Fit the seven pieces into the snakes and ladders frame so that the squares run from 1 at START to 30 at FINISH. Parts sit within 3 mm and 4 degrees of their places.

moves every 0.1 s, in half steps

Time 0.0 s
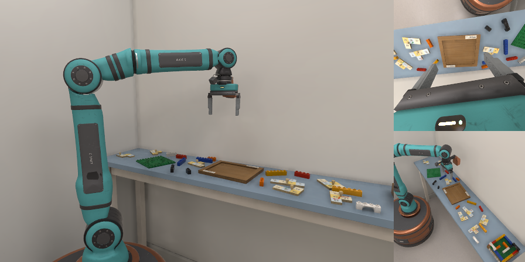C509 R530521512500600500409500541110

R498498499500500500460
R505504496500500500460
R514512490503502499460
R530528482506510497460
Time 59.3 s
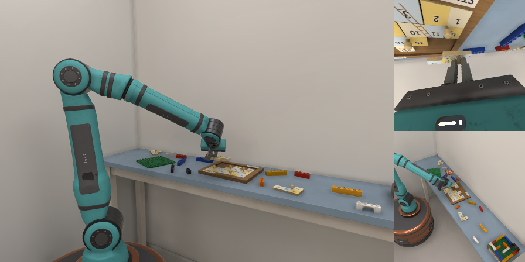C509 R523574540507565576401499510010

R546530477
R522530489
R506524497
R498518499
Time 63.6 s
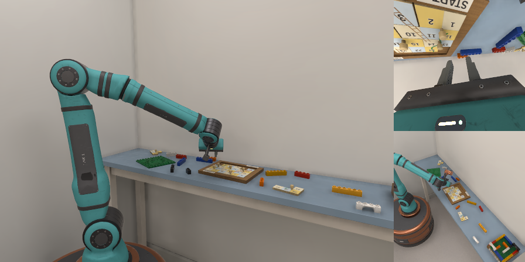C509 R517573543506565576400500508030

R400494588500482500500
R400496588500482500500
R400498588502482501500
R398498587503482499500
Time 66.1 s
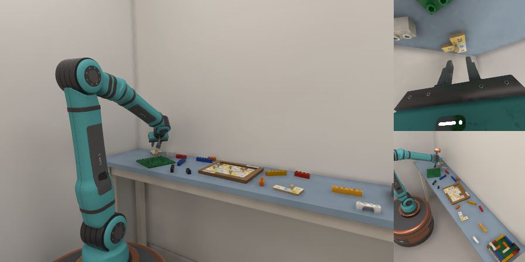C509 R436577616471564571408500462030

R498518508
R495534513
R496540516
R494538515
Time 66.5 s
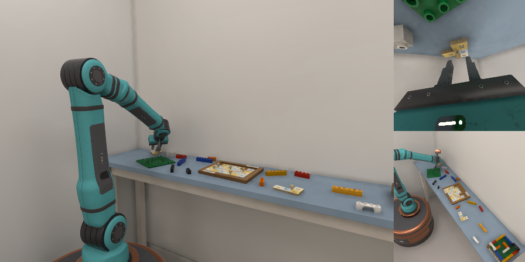C509 R436583618471564571408500462030

R494526511
hold
hold
R499498497
R499498497500500500469
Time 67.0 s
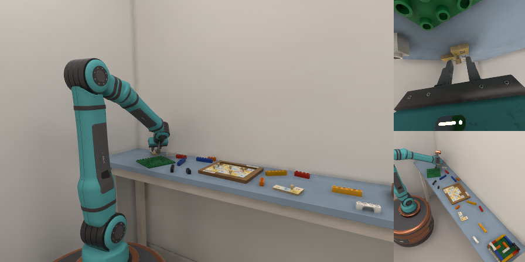C509 R435586619471564571408500462030

hold
hold
hold
hold
R500492500
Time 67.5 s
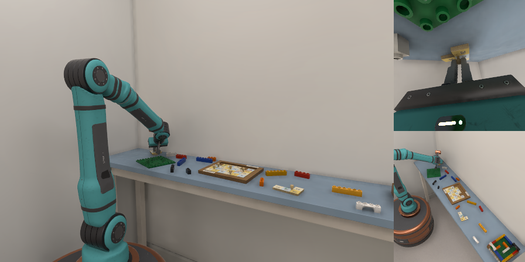C509 R435586619471564571408500462010

R500486500
R500474500
R499468497
R499468497
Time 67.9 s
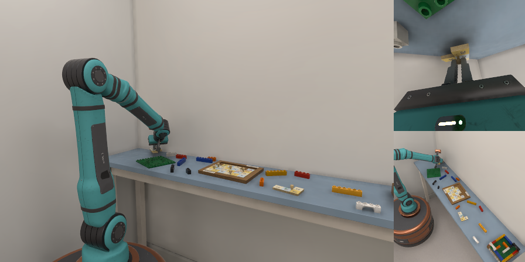C509 R435582619471564571408500462010

R499476497
hold
hold
hold
R505482496
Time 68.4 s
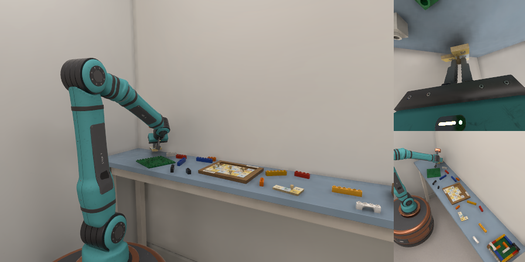C509 R435580619471564571408500462010

R514468490
R543456469
R574462449
R601474431
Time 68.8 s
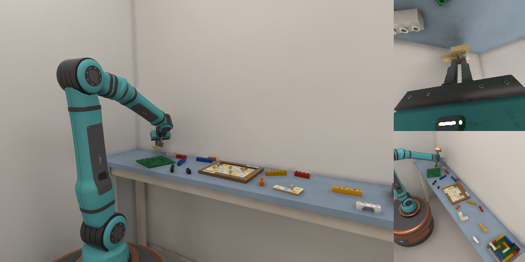C509 R441574615471564571408500462010

R610486427
R612494428498512499500
R607498434498524499500
R593500443498538499500
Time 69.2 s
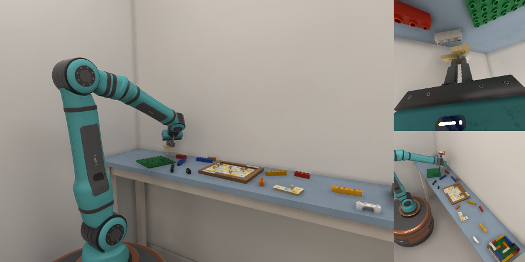C509 R461573603474564572406500467010

R579500453500544500500
R568500461501548498500
R564498464501550498500
R562498463499550497500
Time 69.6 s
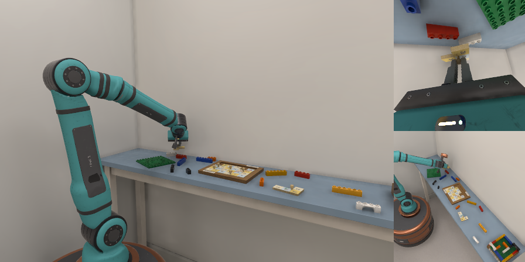C509 R474573596494564577400499493010

R563498461498550499500
R565498462498548499500
R565498462501548498500
R563500461501548498500
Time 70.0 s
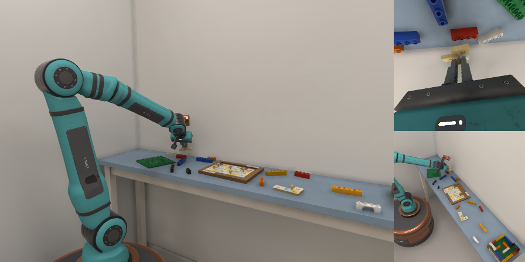C509 R485573589516565575402499522010

R562498460501550498500
R562498460498550499500
R562498460498548499500
R556498462499544497500
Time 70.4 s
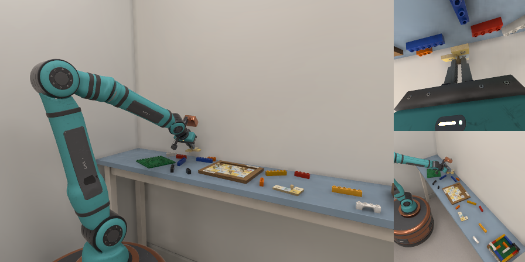C509 R496573582537565567413500549010

R550498465501540498500
R545498469501536498500
R543498470500532500500
R542498472500532500500
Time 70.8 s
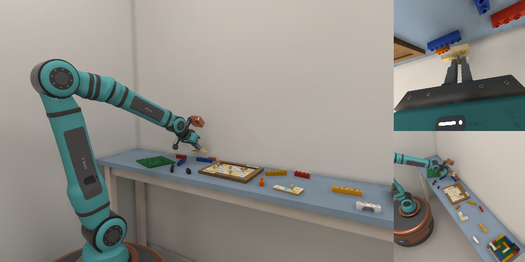C509 R504573577551565557426500567010

R541498469500532500500
R544498467501536498500
R548498464501538498500
R553496460499542497500
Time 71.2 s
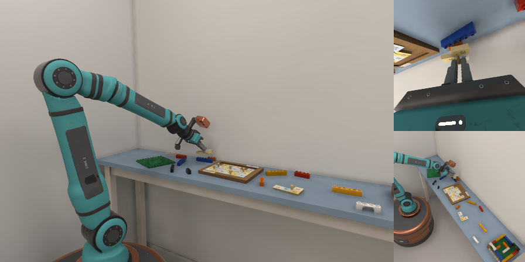C509 R512573572562564545441500581010

R556496457498546499500
R558496454498548499500
R559496452500550500500
R557496451501550498500
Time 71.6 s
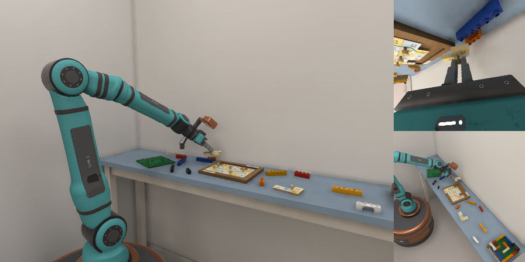C509 R522573564572565527465500594010

R555498452500550500500
R555498452498548499500
R554498454498548499500
R554498454498548499500
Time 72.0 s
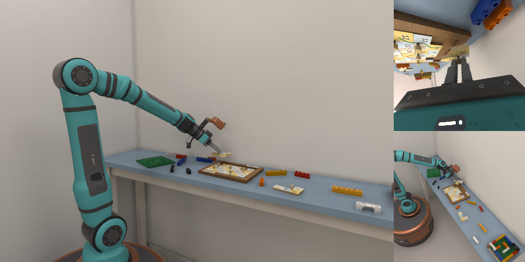C509 R532573556576564505494500600010

R552498453498548499500
R552498453498548499500
R552498453500548500500
R549500453500550500500
